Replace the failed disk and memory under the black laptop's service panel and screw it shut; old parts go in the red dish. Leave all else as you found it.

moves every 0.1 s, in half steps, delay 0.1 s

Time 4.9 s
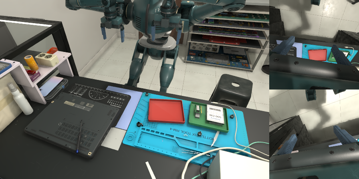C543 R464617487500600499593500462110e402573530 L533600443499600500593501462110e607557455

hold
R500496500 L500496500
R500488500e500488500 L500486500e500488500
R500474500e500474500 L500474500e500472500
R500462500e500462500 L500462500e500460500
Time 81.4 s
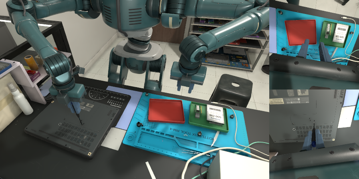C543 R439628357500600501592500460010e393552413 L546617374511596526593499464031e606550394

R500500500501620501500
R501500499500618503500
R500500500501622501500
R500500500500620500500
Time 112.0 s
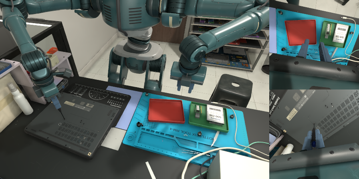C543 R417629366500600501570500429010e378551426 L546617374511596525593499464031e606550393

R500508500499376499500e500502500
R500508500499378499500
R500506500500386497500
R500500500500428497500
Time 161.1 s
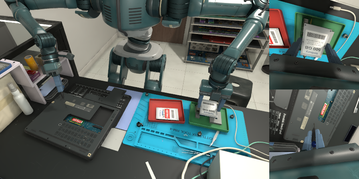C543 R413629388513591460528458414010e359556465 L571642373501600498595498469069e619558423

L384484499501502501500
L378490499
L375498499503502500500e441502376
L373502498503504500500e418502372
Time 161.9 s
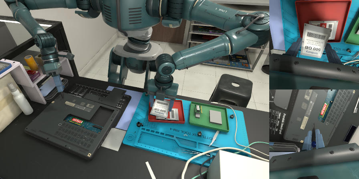C543 R413629388513591460528458414010e359556465 L521641372502600500594498466069e593559380

L371502500500504500500
L370502498501504501500
L377504497501504501500
L383508498
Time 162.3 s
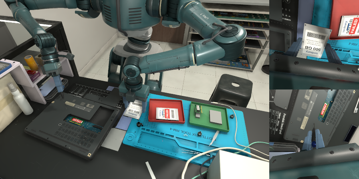C543 R413629388513591460528458413010e359556465 L494642371503600501593498463069e567563366

L394512498500502500500e392510487
L402514499
L411514496
L418516498
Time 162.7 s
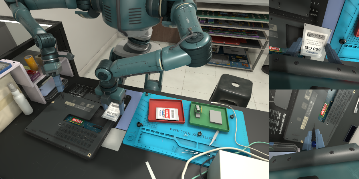C543 R413629388513591460528458414010e359556465 L469645371503600501593497462069e538567363

L436516498
L456516499
L477512499
L493508498
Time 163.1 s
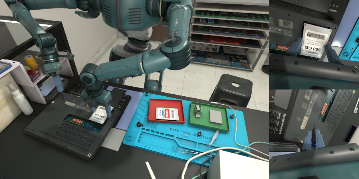C543 R413629388513591460528458414010e359556465 L458648370503600501593498462069e528570364

L500504497
L501502499
hold
hold
hold
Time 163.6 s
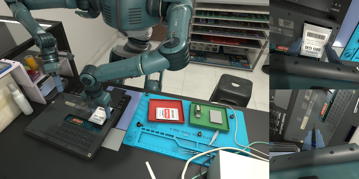C543 R413629388513591460528458414010e359556465 L458649370503600501593498462069e528570364

hold
hold
hold
hold
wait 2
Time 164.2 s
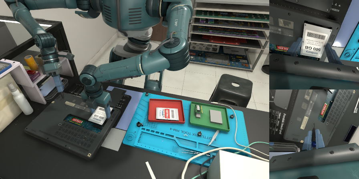C543 R413629388513591460528458414010e359556465 L458649370503600501593498462069e528570364

L500500500
L500502500
L500506500
L501510501
L501512501
L500510500
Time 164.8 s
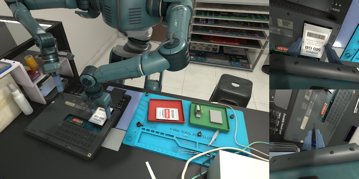C543 R413629388513591460528458414010e359556465 L459650370503600501593498462069e528571365

L500508500
L500506500
hold
L500502500500500500510
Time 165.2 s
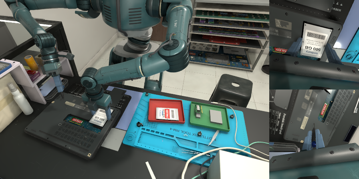C543 R413629388513591460528458414010e359556465 L459652370503600501593498462069e528572365

L501502501500500500506
hold
hold
hold
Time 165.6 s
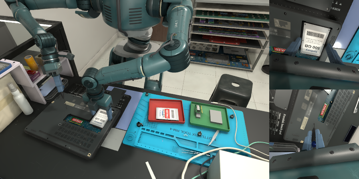C543 R413629388513591460528458414010e359556465 L459652370502600501593498462075e529572365

hold
L496498501
L496496501
L496492501
L500492500
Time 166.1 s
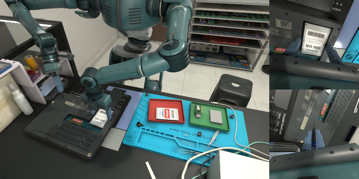C543 R412629388513591460528458414010e359557465 L458651370503600501593498462075e528572365

hold
hold
L500500500501500501471
hold
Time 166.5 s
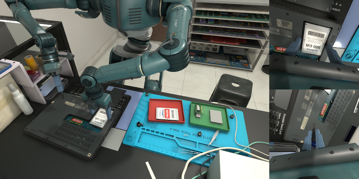C543 R413629388513591460528458414010e359556465 L458650370502600501593498462070e528571365

hold
hold
hold
hold
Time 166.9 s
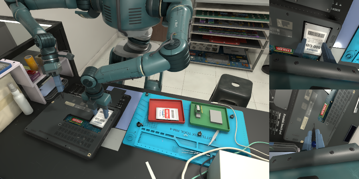C543 R413629388513591460528458414010e359556465 L459651370502600502593499462046e529571365

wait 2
L500502500
L500506500
L500512500499502499500
L500518500
L500518500
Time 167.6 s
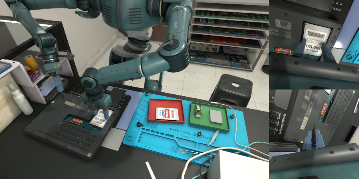C543 R413629388513591460528458414010e359556465 L458653370503600501592498461046e528572365

L500518500
L501522499
L501530499
L503536500
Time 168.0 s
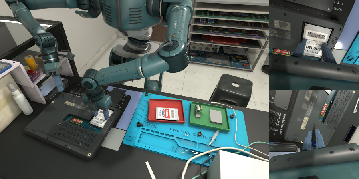C543 R413628388513591460528458414010e359556465 L458653370502600501592498461046e528573365

L503542500
L503546500
L503548500
L497504497500500500500
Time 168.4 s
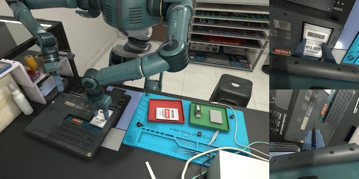C543 R413628388513591460528458414010e359556465 L458653370502600500592498461046e528573365

hold
R499500499
L500504500500500500500
hold
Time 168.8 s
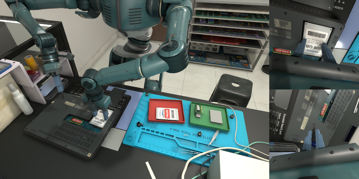C543 R413629388513591460528458414010e359557465 L458653370502600500592498461046e528573365

hold
L501500501
L501494501
L494486500
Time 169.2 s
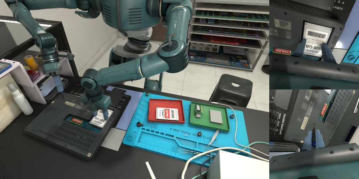C543 R413629388513591460528458414010e359557465 L458653370502600501592498461046e528573365

L482478498
L466480498
L451488496
L440494492
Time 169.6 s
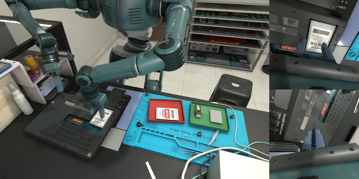C543 R413629388513591460528458414010e359557465 L453649370502600501592498461046e525571365

L435500491500500500530
L435502491
L434504492500498500500
L442506492
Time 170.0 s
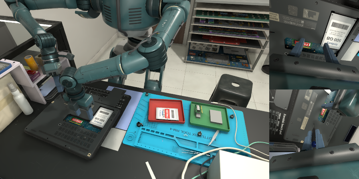C543 R413629388513591460528458414010e359557465 L438649367503600501592498462066e508573372

L455508495
L472510496
L487508498501500501500
hold
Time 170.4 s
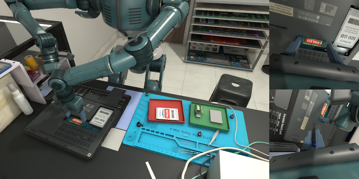C543 R413629388513591460528458414010e359557465 L431651367503600501592498462076e501575377

L499502499
hold
hold
R499504499 L500506500
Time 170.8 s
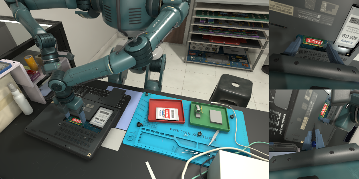C543 R413629388513591460528458414010e359557465 L431651367502600502593499462076e501575377

R499508499 L500510500
R500514500 L499516501
R500516500 L499520501497500500500
R500520500 L500516500
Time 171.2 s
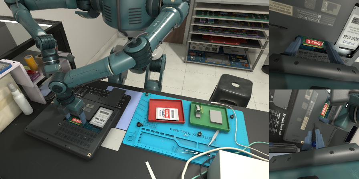C543 R412631388513591460528458414010e359557465 L431654367502600502593499462076e500576378

R499524499 L501510499
R499528496503500500500
R499530496
hold
